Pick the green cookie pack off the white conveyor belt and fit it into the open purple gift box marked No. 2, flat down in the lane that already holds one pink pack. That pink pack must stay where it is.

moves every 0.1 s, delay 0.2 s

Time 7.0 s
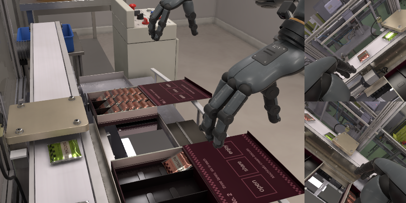C529 R520573476500600500405500470096t517487622i529606624m506607625r482607621e605558540 L539572359499600501595501531096t517513622i529394623m506393625r482393621e627556309

hold
R500502500 L500502500
R500507500e500507500 L500507500e500507500
R500514500e500515500 L500514500e500515500
R500521500e500520500 L500521500e500520500
R500525500e501523500 L500526500e501523500
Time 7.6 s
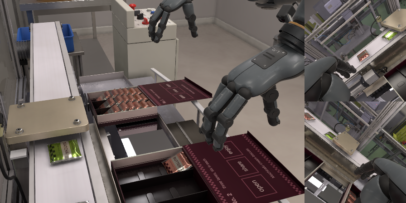C529 R520576476500600500405500470096t517487622i529606624m506607625r482607621e606561540 L539575359499600501595501531096t517513622i529394623m506393625r482393621e627560309

R500525500e501523500 L500525500e501524500
R500523500e501522500 L500523500e501522500
R500520500e500520500 L500519500e500520500
R501519500e500520500 L500519500e500520500
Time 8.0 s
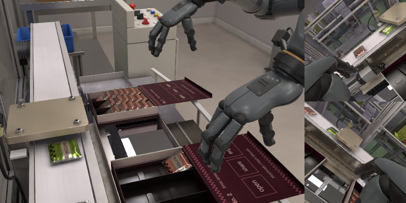C529 R519587476500600500405500470096t517487622i529606623m506607625r482607621e606571540 L539586359499600501595501531096t517513622i529394623m506393625r482393621e627569309

R500519500e500520500 L500519500e500520500
R500519500e500520500 L500520500e500520500
R500519500e500520500 L500520500e500520500
R500519499e500519500 L500519500e500519500
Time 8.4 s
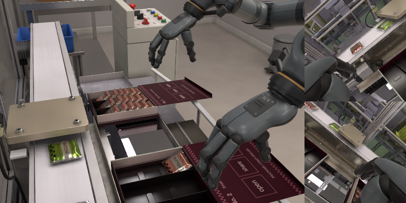C529 R520595476500600500405500470096t517487622i529606623m506607625r482607621e606580540 L539594359499600501595501531096t517513622i529394623m506393625r482393621e627578309

R500518499e500518500 L501518500e500518500
R500517500e500518500 L501517500e500518500
R501514500e499517500 L500514500e499517500
R500508500e498512500 L500507500e498511500
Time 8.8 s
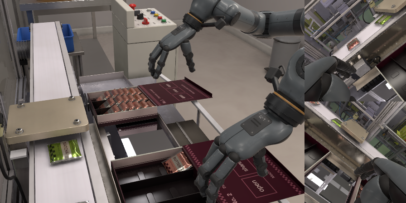C529 R519603476500600500405500470096t517487622i529606623m506607625r482607621e606588540 L539602359499600501595501531096t517513622i529394623m506393625r482393621e627586309

R500502500
hold
hold
hold
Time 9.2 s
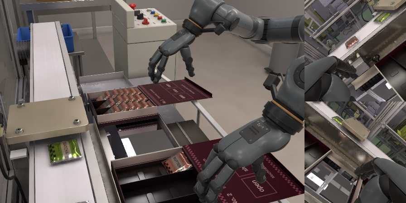C529 R519605476500600500405500470096t517487622i529606623m506607625r482607621e605591540 L539604359499600501595501531096t517513622i529394623m506393625r482393621e627589309

hold
R500500500m500497500
Rm500480498r501487501
Rm500453484r503461495
Ri500499500m500443461r505439469
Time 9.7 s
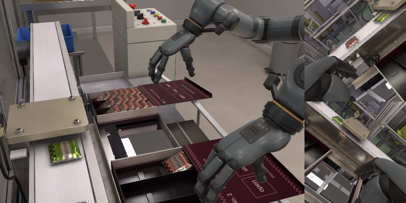C529 R520605476500600500405500470096t517487622i529606623m506602625r482605621e605591540 L539604359499600501595501531096t517513622i529394623m506393625r482393621e627589309

Rm500458455r504447452
Rm500482466r501473452
Rr500494472
Rr500500490
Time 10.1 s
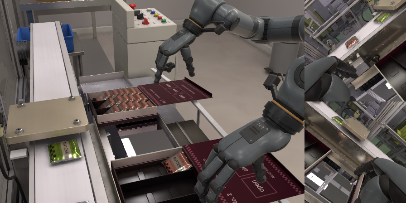C529 R520605476500600500405500470071t517487622i529605624m506544580r487540578e605591540 L539604359499600501595501531096t517513622i529394623m506393625r482393621e627589309

Rt500501500i500496501m500500498r500500497
R497499492501500500500t500505501m500500499
R492497480502500501500t500502501i499495502
R487495468503501501500t500504502i500498501
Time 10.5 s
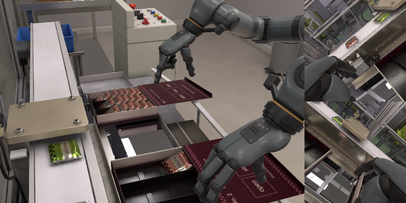C529 R519605475500600501405500470069t517488622i529602624m506544575r487540567e604590540 L539604359499600500595501531096t517513622i529394623m506393625r482393621e627589309

R484494460503501501500
R481492454503501502500
R480492450503501503500
R479492448504501503500
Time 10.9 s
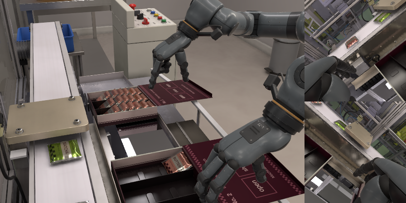C529 R512602459498600506404500471063t517492623i528600625m506544575r487540567e588583533 L539604359499600500595501531096t517513622i529394623m506393625r482393621e627589309

R479492447504501502500
R479491447504501503500
R478492447504501503500
R477493448504501503500
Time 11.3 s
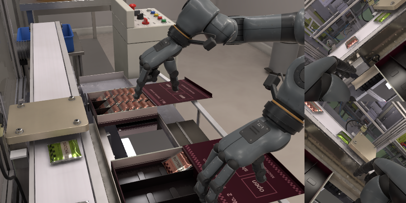C529 R503599437495599513404499473063t517492623i528600625m506544575r487540567e568584513 L539604359499600500595501531096t517513622i529394623m506393625r482393621e627589309

R475494449504501503500
R471497451504501503500
R467499454504501503500
R462502459504500503500
